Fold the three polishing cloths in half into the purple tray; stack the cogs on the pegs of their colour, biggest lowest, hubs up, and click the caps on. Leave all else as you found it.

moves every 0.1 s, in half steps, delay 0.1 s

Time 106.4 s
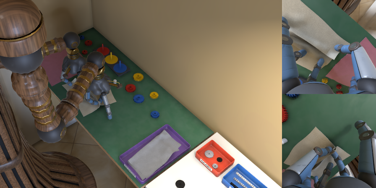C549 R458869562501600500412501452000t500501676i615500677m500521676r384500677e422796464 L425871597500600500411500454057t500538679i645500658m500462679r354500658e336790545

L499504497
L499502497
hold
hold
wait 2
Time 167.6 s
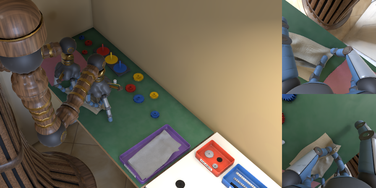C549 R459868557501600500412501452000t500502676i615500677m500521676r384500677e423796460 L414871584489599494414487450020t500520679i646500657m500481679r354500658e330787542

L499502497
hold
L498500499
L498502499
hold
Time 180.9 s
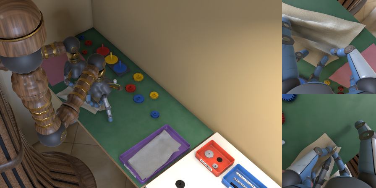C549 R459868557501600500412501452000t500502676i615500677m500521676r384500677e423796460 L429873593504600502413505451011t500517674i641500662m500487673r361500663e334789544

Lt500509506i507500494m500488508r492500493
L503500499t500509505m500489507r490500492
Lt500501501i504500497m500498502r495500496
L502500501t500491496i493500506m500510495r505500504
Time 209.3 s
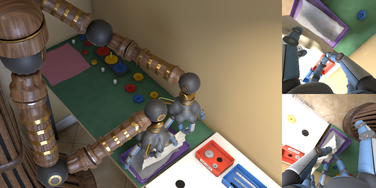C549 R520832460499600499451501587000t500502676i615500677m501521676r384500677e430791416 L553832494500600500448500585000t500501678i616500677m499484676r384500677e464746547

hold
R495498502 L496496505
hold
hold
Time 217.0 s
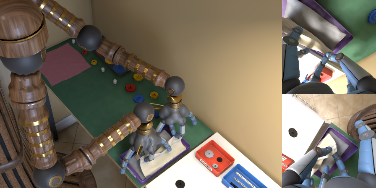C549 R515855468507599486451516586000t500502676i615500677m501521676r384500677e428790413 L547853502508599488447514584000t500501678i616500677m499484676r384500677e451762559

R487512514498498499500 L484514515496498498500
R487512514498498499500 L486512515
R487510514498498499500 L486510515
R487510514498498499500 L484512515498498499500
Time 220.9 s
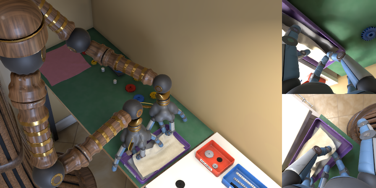C549 R507864477510598483449519584002t500497676i626500672m500518676r374500672e427790414 L538863512510598484445519581000t500505677i625500672m499485676r375500672e438774568

Rt500487501r489500492 Lt500511501i513500490r487500490
Ri509500492m500502501r493500494 Lt500505500i509500492r491500493
Ri505500496 Li504500496
Ri505500496
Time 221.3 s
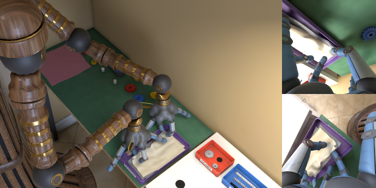C549 R507864477510598483449519584028t500476678i642500661m500524679r356500659e427790414 L538863512510598484445519581026t500523679i644500659m500477679r356500659e438774568

Ri503500497 L497496501
R497496501 L497494501
R497494501i502500498 L496492503
R496494503 L496490503
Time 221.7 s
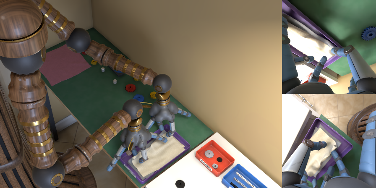C549 R507864477510598483449519584028t500476678i644500660m500524679r354500657e427790414 L538863512510598484445519581027t500524679i645500657m500477679r354500658e438774568

R496492505 L494488504
R493488505 L493488505
R492486507 L492486507
R492486507e507500503 L489484508
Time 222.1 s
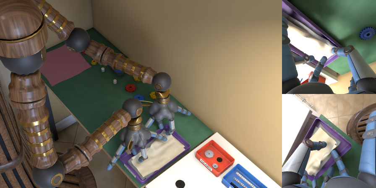C549 R506862478510598483449519584028t500476678i644500659m500524679r354500657e427790414 L537861513511598484445519581027t500524679i645500657m500477679r354500658e437775569

R491482509e507502503 L489482508
R489478510e504502506 L490480511
R488474512 L488476512
R489472515 L488472512
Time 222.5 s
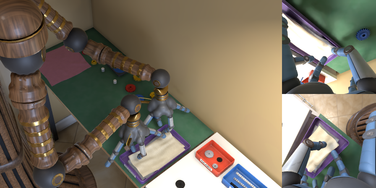C549 R505859479510598483449520584028t500476678i644500659m500524679r354500657e428790414 L536858515511598484445519581027t500524679i645500657m500477679r354500658e434777571

R487470514 L487468514e497500516
R488468512 L488466512
R490466511 L490466511
R491468509 L491470509
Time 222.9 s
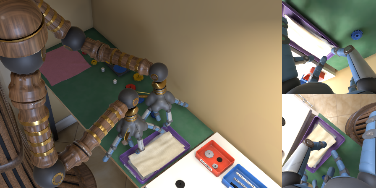C549 R502852482510598483449519584028t500476678i644500659m500524679r354500657e428790415 L533850518511598484445519581027t500524679i645500657m500477679r354500658e432778574

R492472507 L492472507
R494480504 L494478504
R496488503 L496488503
hold
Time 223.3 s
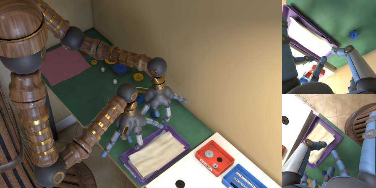C549 R501846484510598483449519584028t500476678i644500659m500524679r354500657e428791416 L532845519511598484445519581027t500524679i645500657m500477679r354500658e430778575

hold
R495498502t500498500m500502500 L487498514502500501500t500501500m500499500
R494496504502502501500m500503500 L471498528504500502500t500503500m500497500
R491494505505502504500 L458498542505498503500
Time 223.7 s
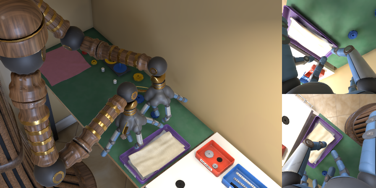C549 R501846484510598483449519584028t500476678i644500659m500524679r354500657e428791416 L532844519510598484445519581027t500524679i645500657m500477679r354500658e430779576

R489492508506502505500 L449498551505496503500
R489492508507502503500 L447496555506496505500
R489494508507500503500 L447498555506496505500
R490496511505496503500 L446500552506492505500
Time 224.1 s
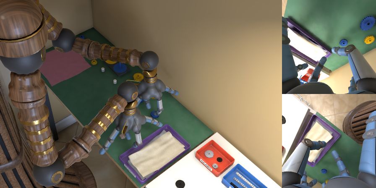C549 R499845486507599487450514585033t500474678i644500659m500527679r354500657e427791417 L521844531508599489443514581033t500527679i645500657m500474679r354500658e419784578

R491496514505490503500 L445500551506486505500
R490496515505482504500 L445498549505478504500
R490498515503476504500 L444500548504472506500
R492498516503474504500 L444500547504470506500
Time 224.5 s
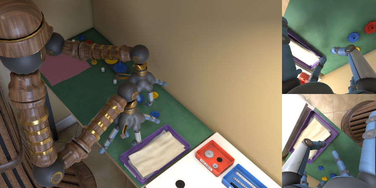C549 R497844488505600492443509581033t500474678i644500659m500527679r354500657e427791416 L510844542507599493434510574033t500527679i645500657m500474679r354500658e406790576

R492498516503474504500 L445500545505470504500
R491498518505474504500e515498496 L444500547504470506500
R491500518505472504500 L444500547504470506500
R494500517504472502500 L445500545505470504500
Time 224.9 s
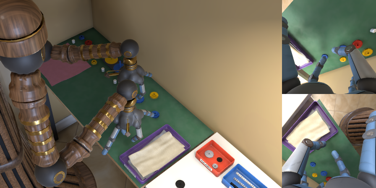C549 R496844492503600495427505568033t500474678i644500659m500527679r354500657e430791415 L498844553505600495418506557033t500527679i645500657m500474679r354500658e393794570

R493498519504474502500 L445500545505470504500
R491498518503474504500 L446500543504470506500
R491498518503474504500 L446502543504470506500
R492500521504474502500 L448502539505470504500
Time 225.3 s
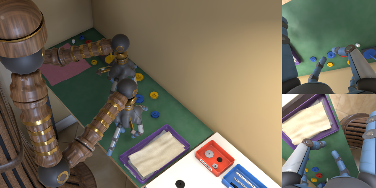C549 R495844496501600498414502551033t500474678i644500659m500527679r354500657e432790416 L486843563502600498407503537033t500527679i645500657m500474679r354500658e382796562

R492502521502472501500 L452502535503468504500
R491502523502472501500 L453502533503468504500
R491500523502472501500 L455504529502470501500
R491500523500470500500 L456502528502470501500
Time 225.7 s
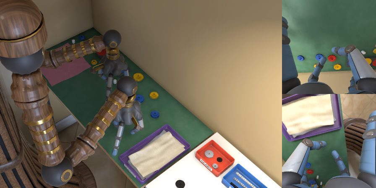C549 R493845501500600499405500531033t500474678i644500659m500527679r354500657e435790417 L475844571500600500401500514033t500527679i645500657m500474679r354500658e375796554

R489502523500470500500 L457502526502470501500e479496461
R491502524500472500500 L457502526500470500500
R491502524501472498500 L457504526500470500500
R491502524501470498500 L457504524502470501500
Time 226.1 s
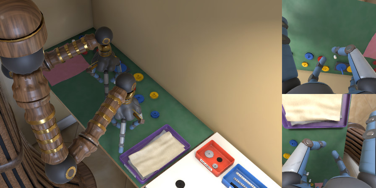C549 R492845506499600499400499509033t500474678i644500659m500527679r354500657e438791419 L466845577501600500400501490033t500527679i645500657m500474679r354500658e368796545

R491502524500470500500 L457502524502470501500
R491502524500472500500e517500510 L458502527502470501500
R491502524500472500500 L458504527502470501500
R491502523502474501500 L460502523500474500500
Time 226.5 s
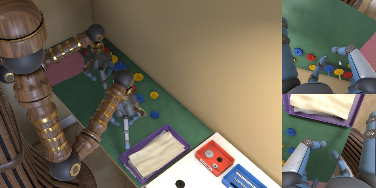C549 R490846512500600499401500485033t500474678i644500659m500527679r354500657e441791422 L457846582501600500406501467033t500527679i645500657m500474679r354500658e364794538

R491502518502478501500e497504516 L465502521500476500500
R493500514501482498500e487508518 L473500514500482500500
R496500509501488498500e486506515 L481500511502488501500
L489500504
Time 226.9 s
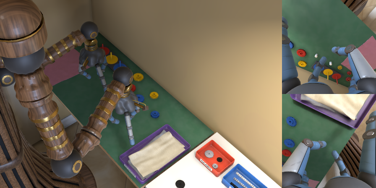C549 R489847516500600499405499468033t500474678i644500659m500527679r354500657e441792425 L450846587501600500413501451033t500527679i645500657m500474679r354500658e362793532

L496500500
R497498501500500500500
R497498501
hold
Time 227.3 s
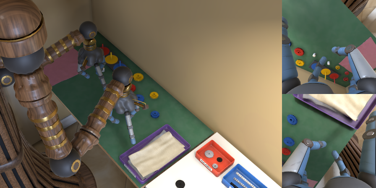C549 R489847516500600499406500466033t500474678i644500659m500527679r354500657e440792426 L448846587500600501414501449033t500527679i645500657m500474679r354500658e362792531

hold
B500500503
B500500513
B500500526
B500500539
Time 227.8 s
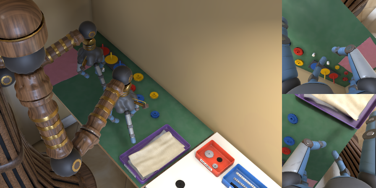C549 R488847517500600500406499465033t500474678i644500659m500527679r354500657e442792427 L448846588500600501415501448033t500527679i645500657m500474679r354500658e361792531

B500500551
B500500560
B500500567
B500500571
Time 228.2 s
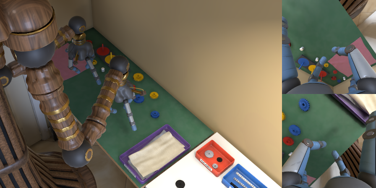C549 R484847535500600500413499451033t500474678i644500659m500527679r354500657e451792438 L432846598500600501424501435033t500527679i645500657m500474679r354500658e356792529

B500500572
B500500571
B500500567
B500500560
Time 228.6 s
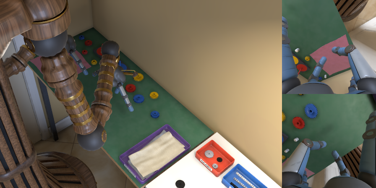C549 R473847557500600499426499433033t500474678i644500659m500527679r354500657e463792456 L409846608500600501440501420033t500527679i645500657m500474679r354500658e350792523

B500500551
B500500540
B500500527
B500500513
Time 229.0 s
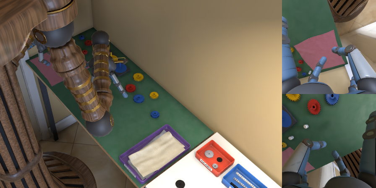C549 R462847572500600499438499422033t500474678i644500659m500527679r354500657e468792470 L391846612500600501454501411033t500527679i645500657m500474679r354500658e346792518

hold
hold
hold
hold
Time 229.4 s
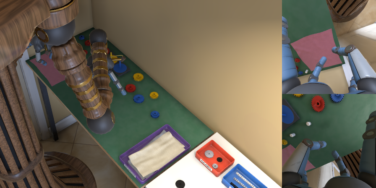C549 R460847574500600499440499420033t500474678i644500659m500527679r354500657e469792472 L388846612500600501456501410033t500527679i645500657m500474679r354500658e346792518

R497498507500508500500 L496500500500494500500
R497498514500516500500 L492500502500486500500
R495500519500524500500 L490502504500480500500
R496500524500528500500 L489504505500476500500
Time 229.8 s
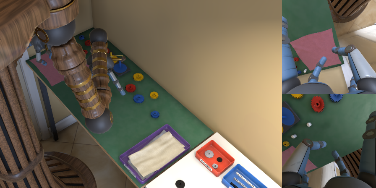C549 R460846575500600499436499423033t500474678i644500659m500527679r354500657e466793473 L388846612500600501459501409033t500527679i645500657m500474679r354500658e346792518

R497498525501530497500 L489504505500472500500
R495498526501532497500 L489502505500472500500
R494498525500532500500 L489502505500474500500
R495498526502530499500 L489502505500474500500
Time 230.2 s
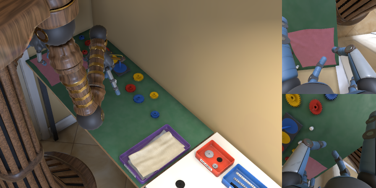C549 R460847581500600499419499441033t500474678i644500659m500527679r354500657e457795479 L386847613499600500480500402033t500527679i645500657m500474679r354500658e348792518

R495498526501530497500 L489502505500474500500
R495498526499532498500 L489502505502474499500
R495498526502532499500 L489502505501474497500
R494500525502530499500 L489502505499472498500
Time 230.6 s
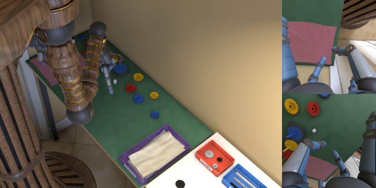C549 R459846587500600499408499460033t500474678i644500659m500527679r354500657e446796487 L384848615499600500498500400033t500527679i645500657m500474679r354500658e349792517

R494498525502530499500 L490504504500472500500
R493498528502530499500 L491504505501474502500
R490500530499530498500 L491502505500476500500e514498501
R487502532499532498500 L492502502500476500500
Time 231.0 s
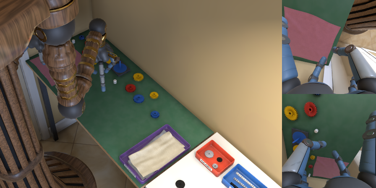C549 R458846593499600500401499483033t500474678i644500659m500527679r354500657e437796494 L381849616500600500519500402033t500527679i645500657m500474679r354500658e351792517

R482504535502532499500e448490541 L494504501500474500500
R478504537502530499500 L497504502500474500500
R476502538501530497500 L494504501500476500500
R481504538501530497500 L494504501502476499500
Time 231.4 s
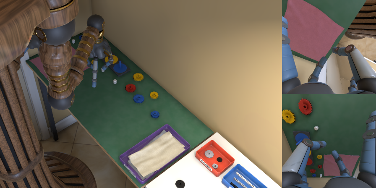C549 R454848602499600500401499511033t500474678i644500659m500527679r354500657e425793504 L380850617500600500541500409033t500527679i645500657m500474679r354500658e354791517

R478504537502530499500 L497504502502474499500
R478504537502530499500 L497502502501474502500
R478504537502530499500 L496504500501476502500
R480504536500532500500 L496504500500476500500
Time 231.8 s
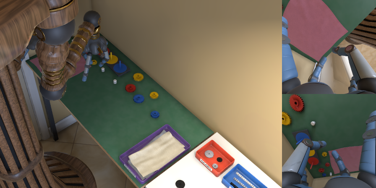C549 R450849611500600500406500534033t500474678i644500659m500527679r354500657e416790513 L379851618500600500558500419033t500527679i645500657m500474679r354500658e357791517

R478502537502532499500e463476544 L497502502500476500500
R476502538502530499500e464474541 L497502502500476500500
R475504536502530499500 L496504500500474500500
R475506539502528499500 L497506499502476499500
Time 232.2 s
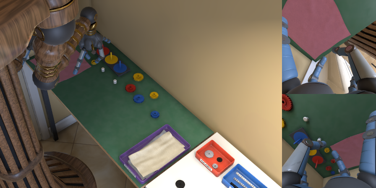C549 R445850620500600500417500556033t500474678i644500659m500527679r354500657e409784522 L378852619500600500573500431033t500527679i645500657m500474679r354500658e359790517

R468506543502518499500 L500506500
R462506545500508500500 L499506498500498500500
R458508547 L499506498
R455508549502502499500e482468544 L502508499
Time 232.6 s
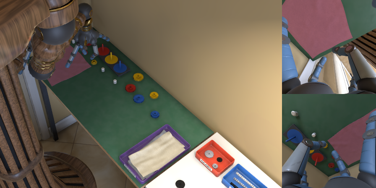C549 R438852630500600499427500568033t500474678i644500659m500527679r354500657e404779531 L378854619500600500580500440033t500527679i645500657m500474679r354500658e360790517

R454508547e482468544 L502508499
R454508547502502499500e489468544 L502508499
R456512546502504499500e496468543 L501510497
R458516542503504501500e499468540 L501512497
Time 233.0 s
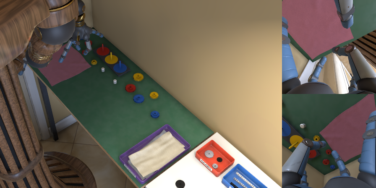C549 R429854640500600499428501569033t500474678i644500659m500527679r354500657e401771541 L378856620500600500580500440033t500527679i645500657m500474679r354500658e360790517

R465526531 L502524499
R469536519 L503534501
R478544506 L504540500e505500504
R483544499 L503542498
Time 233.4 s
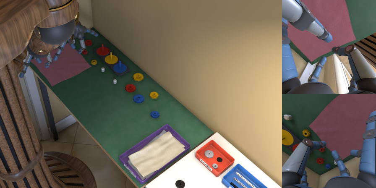C549 R419861649500600499429501571033t500474678i644500659m500527679r354500657e402766549 L378862620500600499580500439033t500527679i645500657m500474679r354500658e360790518

R490536495 L503534498
R494524494 L502522499
R497512495 L499510498
hold
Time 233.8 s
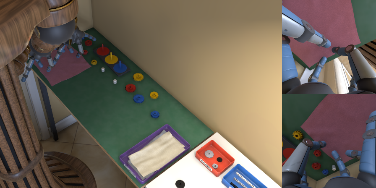C549 R417869649500600500429500571033t500474678i644500659m500527679r354500657e404765551 L379869621500600500580500439033t500527679i645500657m500474679r354500658e360790518

L501498497
hold
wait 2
L502498496
R503498498
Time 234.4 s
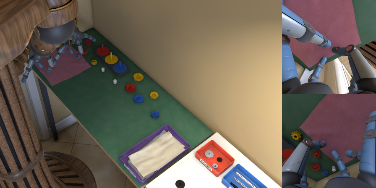C549 R416870649500600500429500570033t500474678i644500659m500527679r354500657e404766551 L379870620500600500580500439033t500527679i645500657m500474679r354500658e360790518

hold
hold
hold
R499504498 L500506500
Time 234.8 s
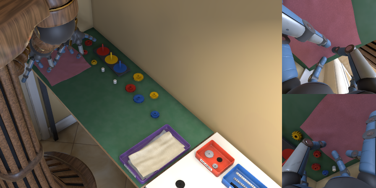C549 R417870649500600500429500570033t500474678i644500659m500527679r354500657e405766551 L379870620500600500580500439033t500527679i645500657m500474679r354500658e360790518

R497510499500502500500 L500514500501498502500
R497508499
R499502498
hold
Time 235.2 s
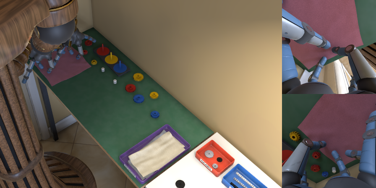C549 R416872649500600500430500571033t500474678i644500659m500527679r354500657e406765552 L379872621500600500580500440033t500527679i645500657m500474679r354500658e360790518

hold
L501500497
R501500497
R501504497 L499502498
R501504497 L499502498
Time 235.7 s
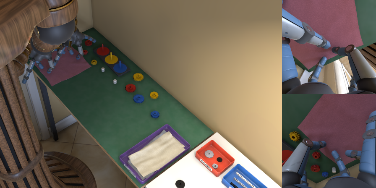C549 R416872649500600500430500571033t500474678i644500659m500527679r354500657e406765552 L379872621500600500580500440033t500527679i645500657m500474679r354500658e360790518

R501504497 L501502497
R501504497 L501504497
R501504497
Rt500500501
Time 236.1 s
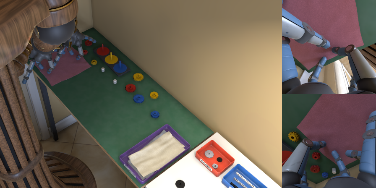C549 R416873650500600500430500571033t500474678i644500659m500526678r354500657e406764553 L379873621500600500580500440033t500526679i645500657m500473679r354500658e360790518

Lm501500500
hold
hold
Rt500499500m499501501 Lt500501500
hold
R501502497
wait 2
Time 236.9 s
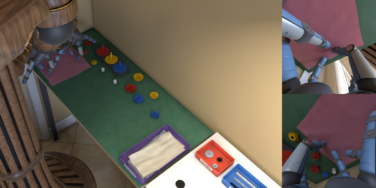C549 R416873650500600500430500571033t500473679i644500659m500526679r354500657e407764553 L379873621500600500580500440033t500527678i645500657m500474679r354500658e360790519

R502504496
hold
Rm499502501 Lt500501501
Lm501499501
hold
Rt500502501i502500498m500499501 L501504497t500498500m501502500
Rt500504500m500496500 Lt500495500m500505500
R502506496t500505500m500495500 L501506497
R501510497t500500499m500494499 L501508497t500498499m500504498
Rt500505498i502500498m500494497r501500501 L501510497t500493496i498500502m500512494r502500502
